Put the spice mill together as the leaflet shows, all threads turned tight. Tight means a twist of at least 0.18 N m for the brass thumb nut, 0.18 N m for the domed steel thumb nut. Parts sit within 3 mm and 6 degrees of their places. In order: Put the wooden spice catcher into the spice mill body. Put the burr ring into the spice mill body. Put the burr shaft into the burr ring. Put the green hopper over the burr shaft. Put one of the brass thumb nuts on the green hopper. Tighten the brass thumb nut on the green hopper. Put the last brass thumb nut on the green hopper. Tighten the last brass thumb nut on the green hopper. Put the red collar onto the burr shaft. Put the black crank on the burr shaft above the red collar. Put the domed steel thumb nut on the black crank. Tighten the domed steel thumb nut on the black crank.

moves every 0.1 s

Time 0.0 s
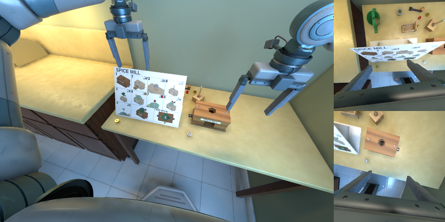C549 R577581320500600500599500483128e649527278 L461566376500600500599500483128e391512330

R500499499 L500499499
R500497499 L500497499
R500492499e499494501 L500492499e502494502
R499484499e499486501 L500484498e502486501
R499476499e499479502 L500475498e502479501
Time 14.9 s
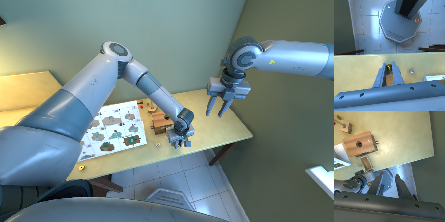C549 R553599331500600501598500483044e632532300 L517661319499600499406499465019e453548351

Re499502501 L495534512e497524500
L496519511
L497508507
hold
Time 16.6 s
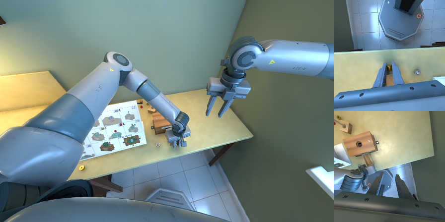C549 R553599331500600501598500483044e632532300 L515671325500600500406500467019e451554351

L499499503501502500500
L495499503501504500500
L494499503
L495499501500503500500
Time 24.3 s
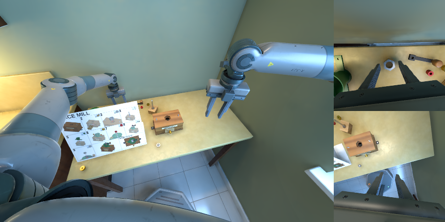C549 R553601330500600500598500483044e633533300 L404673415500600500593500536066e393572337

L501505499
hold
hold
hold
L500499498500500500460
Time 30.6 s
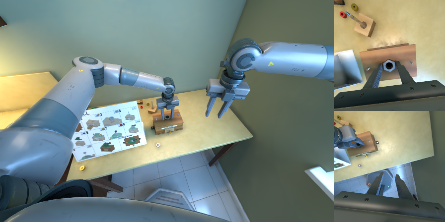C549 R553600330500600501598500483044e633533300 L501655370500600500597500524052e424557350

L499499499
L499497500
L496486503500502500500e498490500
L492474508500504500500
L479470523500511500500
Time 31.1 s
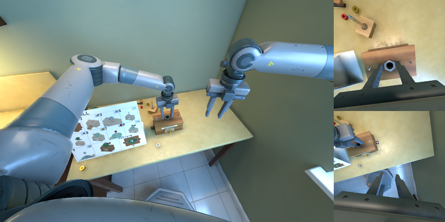C549 R553600330500600500598500483044e633533300 L500651371500600500597500522052e423554349

L467473537500518500500
L457479549500523500500
L454481553500525499500
L453484554500526500500
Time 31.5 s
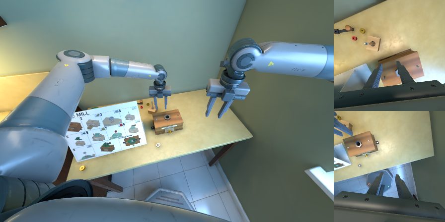C549 R553600330500600501598500483044e633533300 L488643385500600500600500499052e416551348

L454486553500526500500
L459489546500523500500
L466492538501518500500
L478495523501512500500
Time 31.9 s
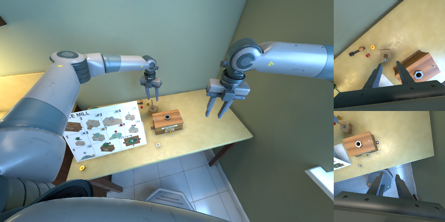C549 R553600330500600501598500483044e633533300 L474640402501600499596499472052e412551347

hold
hold
hold
hold
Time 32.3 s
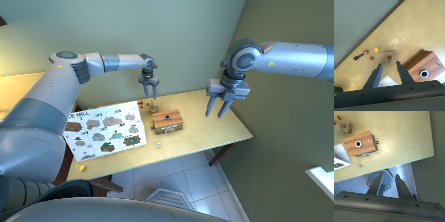C549 R553600330500600501598500483044e633533300 L471639405500600500594499467052e411551347

hold
hold
L501499499
hold
hold
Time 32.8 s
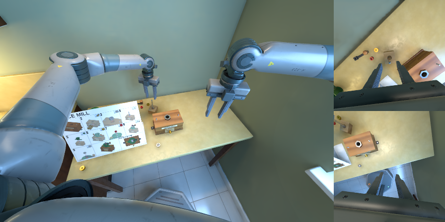C549 R553600330500600501598500483044e633533300 L472639405500600500594500467052e412551347

hold
hold
L500509498500499500484
L500519498500498500500e509509503
L500527497e508514502
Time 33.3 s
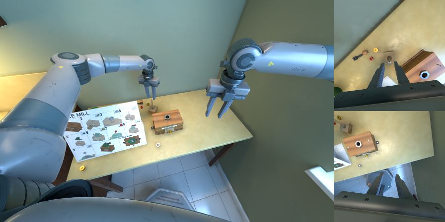C549 R553600330500600501598500483044e633533300 L472642405500600500595500468036e412553347

L500527498
L500519498
hold
L500501499
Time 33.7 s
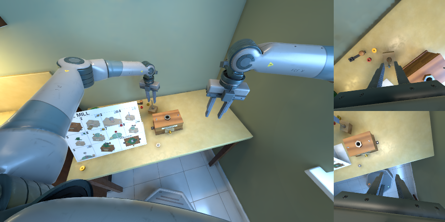C549 R553601330500600500598500483044e633533300 L472649405500600500595500469036e413556347

hold
hold
hold
L500499499500500500464
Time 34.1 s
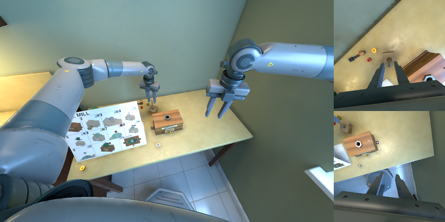C549 R553601330500600501598500483044e633533300 L472650405500600500595500469036e413557347

hold
hold
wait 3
L500492499
L500480499
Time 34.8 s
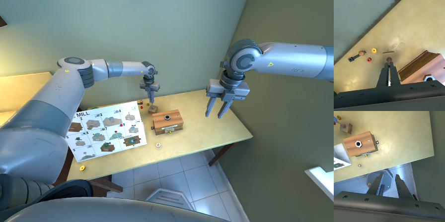C549 R553601330500600500598500483044e633533300 L472650404500600500595500469006e413556347

L502466497501498500500
L505457492501496500500
L513456482500492501500
L523460471500488500500
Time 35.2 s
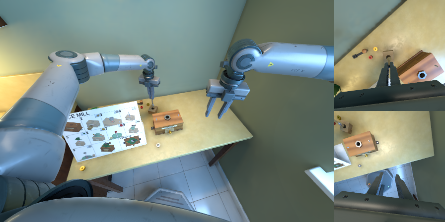C549 R553601330500600500598500483044e633533300 L473637403500600501596500473006e411550346

L532466461499484500500
L537469456500481500500
L538472454499480500500e514478502
L539474453499479500500
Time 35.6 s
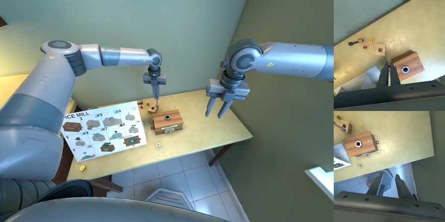C549 R553601330500600500598500483044e633533300 L485627389500600501600500493006e413542346

L539477453499479500500
L540481452500478500500
L534489458500481500500
L524502470500486499500
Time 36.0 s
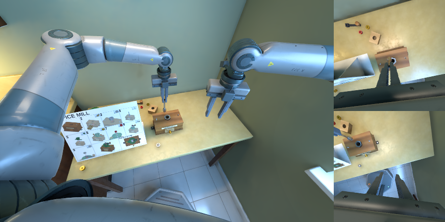C549 R553600330500600500598500483044e633533300 L498620374499600501598501518006e419535347

L513509482
L505509492
L501504497500499500500
hold
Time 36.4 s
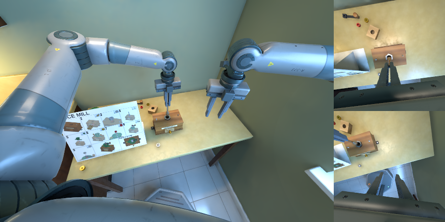C549 R553600330500600500598500483044e633533300 L502623370500600500597500524006e421537348

hold
L500498498500500500500
hold
L499499499
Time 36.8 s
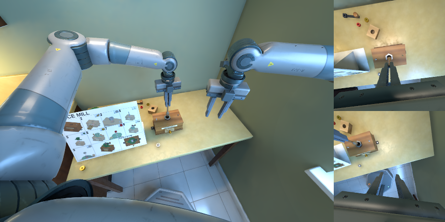C549 R553600330500600501598500483044e633533300 L502623370500600500597500524006e421537348

L499501499
L499508499
L499514498
L500519498
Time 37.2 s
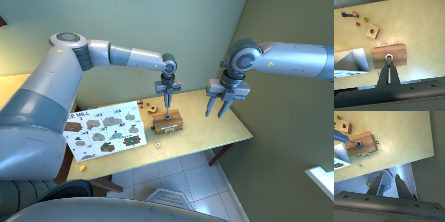C549 R553600330500600501598500483044e633533300 L501626370500600500597500524006e421538348

L500521499
L500521499
L499520499
L499517499
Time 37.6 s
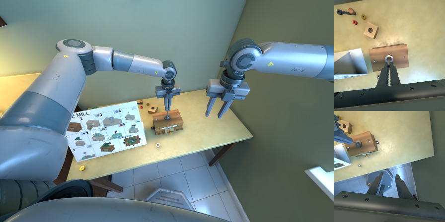C549 R553600330500600500598500483044e633533300 L502634369500600500597500524006e422543349

L499512499e502508501
L499507499e504503501
hold
hold
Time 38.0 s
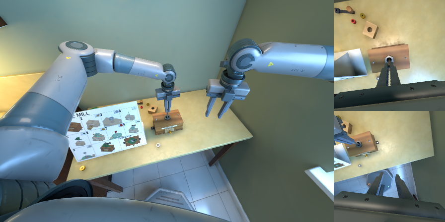C549 R553601330500600501598500483044e633533300 L501637370500600500597500524006e423544349

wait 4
L499498499
hold
hold
L499499499500500500533
hold
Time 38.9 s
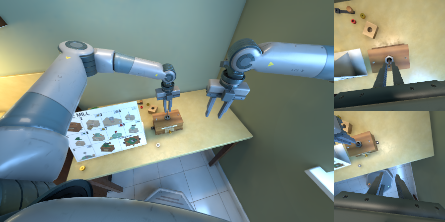C549 R553601330500600501598500483044e633533300 L501637370500600500597500524033e422544349

hold
hold
L498492499
L494477501
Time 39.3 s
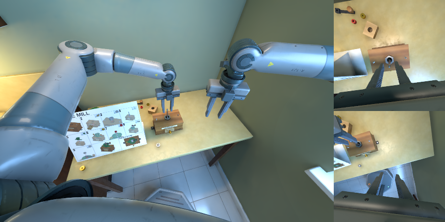C549 R553601330500600500598500483044e633533300 L501636370500600500597500524039e422544349

L482470507
L465473516
L449487523
L439499528
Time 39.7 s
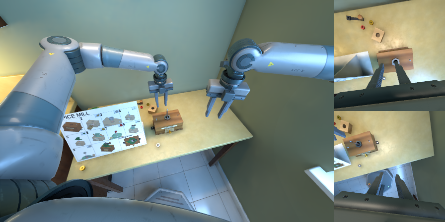C549 R553601330500600501598500483044e632533300 L489628376500600500597500524039e414540347

L436507529e458508487
L436511529e462509487
L436513529e466509487
L437514529e469510487
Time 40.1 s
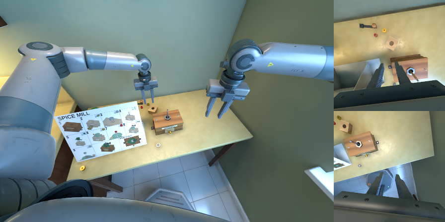C549 R553601330500600500598500483044e633533300 L468632386500600500597500524039e400542342

L437514529
L437514529
L436514529
L436514529
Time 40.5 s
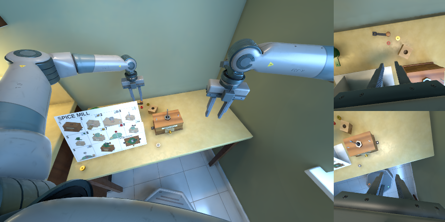C549 R553601330500600501598500483044e633533300 L446637396500600499597500524039e390546337

L436514526
L435514521e484510490
L434514511
L432514501
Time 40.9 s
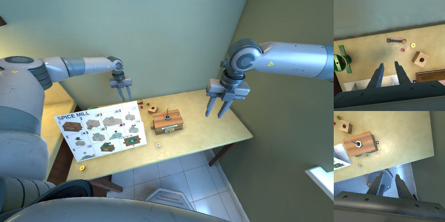C549 R553600330500600500598500483044e633533300 L424642403500600499597500524039e383550333

L432514492
L431514488
L432514485
L432515485
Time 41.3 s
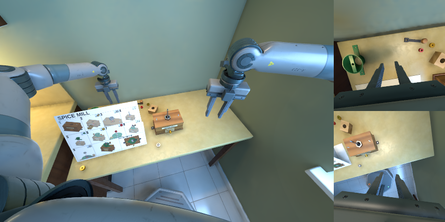C549 R553600330500600501598500483044e633533300 L401648399500600500597500524039e372553325

L433514485e477507478
L433514485e480506480
L432514484
L432514484
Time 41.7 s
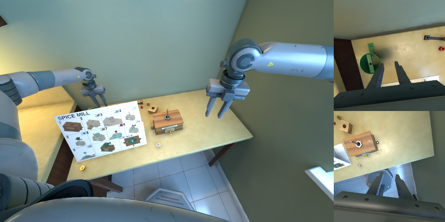C549 R553600331500600500598500483044e633533300 L377653395500600500597500524039e363555317

L437513485
L447511487
L463507491
L480503494
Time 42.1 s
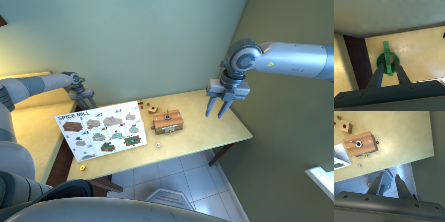C549 R554600331500600501598500483044e634533300 L360657391500600500597500524039e359558311

hold
hold
hold
hold
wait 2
